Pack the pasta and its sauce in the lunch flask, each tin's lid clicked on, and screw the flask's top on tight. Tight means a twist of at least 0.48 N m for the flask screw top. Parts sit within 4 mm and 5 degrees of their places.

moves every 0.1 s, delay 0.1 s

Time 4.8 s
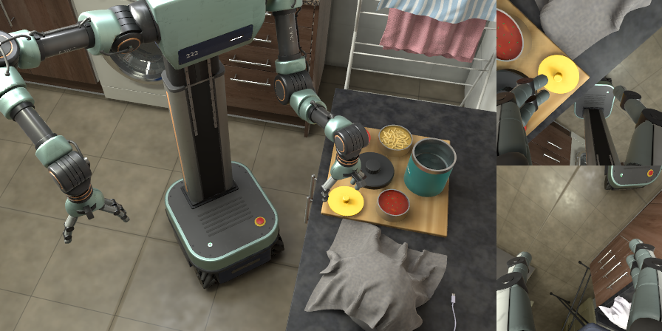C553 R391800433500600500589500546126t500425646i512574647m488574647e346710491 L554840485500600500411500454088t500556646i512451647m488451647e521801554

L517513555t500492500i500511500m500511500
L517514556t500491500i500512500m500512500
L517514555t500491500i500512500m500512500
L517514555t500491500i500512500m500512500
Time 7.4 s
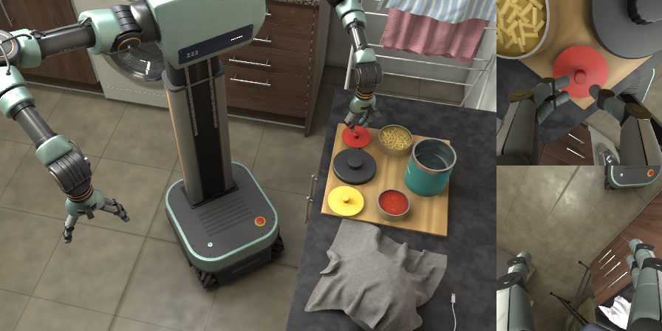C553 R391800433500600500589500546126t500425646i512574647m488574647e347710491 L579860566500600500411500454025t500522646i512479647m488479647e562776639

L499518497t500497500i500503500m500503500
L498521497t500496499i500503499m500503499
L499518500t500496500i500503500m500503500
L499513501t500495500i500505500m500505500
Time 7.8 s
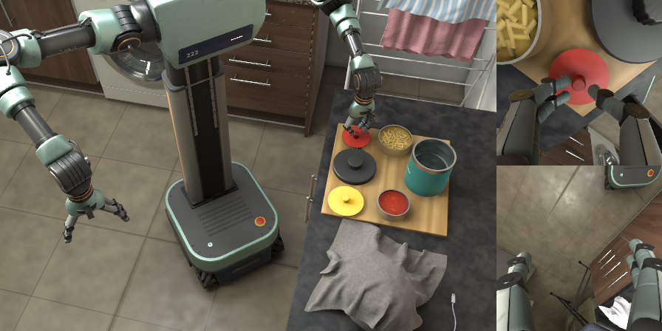C553 R391800433500600500589500546126t500425646i512574647m488574647e347710491 L579865565500600500411500454023t500520646i512480647m488480647e556784637

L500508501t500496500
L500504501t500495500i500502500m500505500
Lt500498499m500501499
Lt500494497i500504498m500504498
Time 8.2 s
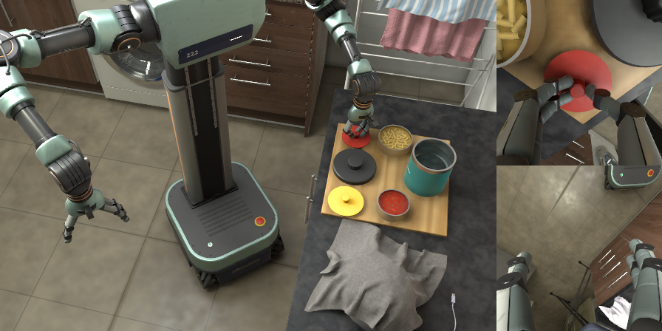C553 R391800433500600500589500546126t500425646i512574647m488574647e347710491 L578870565500600500411500454015t500516646i512484647m488485647e553788636

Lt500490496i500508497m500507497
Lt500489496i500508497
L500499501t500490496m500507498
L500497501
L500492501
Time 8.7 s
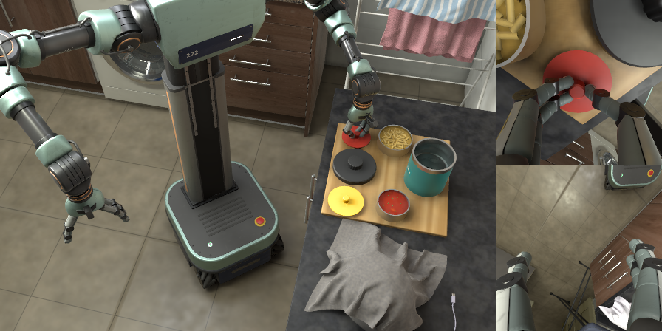C553 R391800433500600500589500546126t500425646i512574647m488574647e347710491 L578870565500600500411500454013t500515645i512485646m488485646e553788636

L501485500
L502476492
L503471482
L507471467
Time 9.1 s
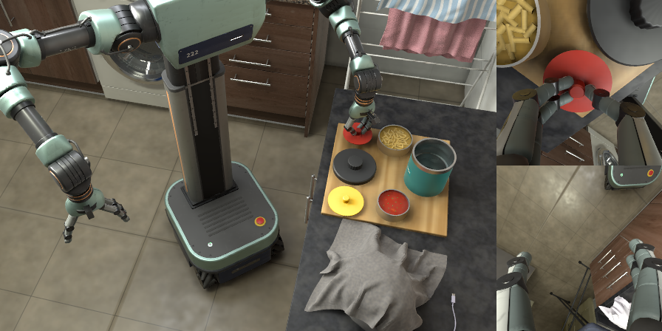C553 R391800433500600500589500546126t500425646i512574647m488574647e347710491 L579863563500600500411500454013t500515645i512485646m488485646e556785637

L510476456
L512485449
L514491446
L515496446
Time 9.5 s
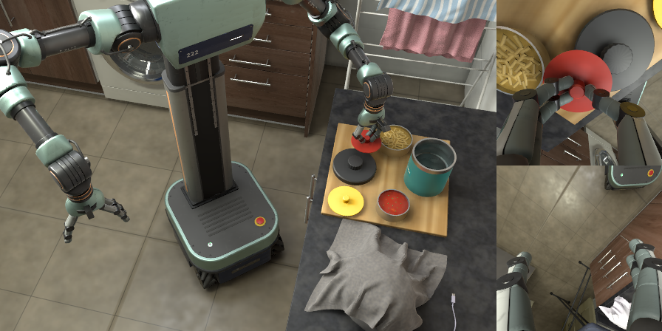C553 R391800433500600500589500546126t500425646i512574647m488574647e347710491 L583855544500600500411500454013t500515645i512485646m488485646e555794622

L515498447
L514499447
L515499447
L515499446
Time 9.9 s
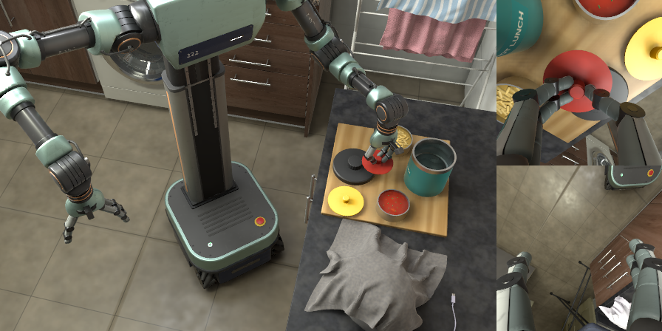C553 R391800433500600500589500546126t500425646i512574647m488574647e346710491 L590855522499600501411500454013t500515645i512485646m488485646e551803594

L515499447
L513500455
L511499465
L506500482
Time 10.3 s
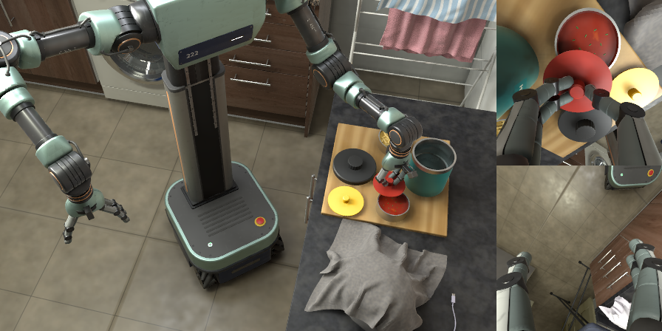C553 R391800432500600500589500546126t500425646i512574647m488574647e346710491 L596855502499600501411500454013t500515645i512485646m488485646e550798569

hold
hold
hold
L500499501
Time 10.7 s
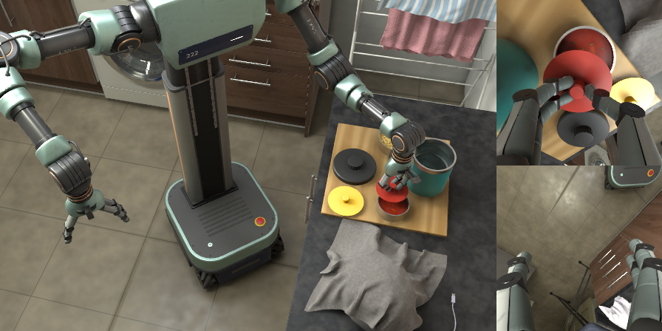C553 R391800433500600500589500546126t500425646i512574647m488574647e346711491 L597855499500600500411500454013t500515645i512485646m488485646e551795564

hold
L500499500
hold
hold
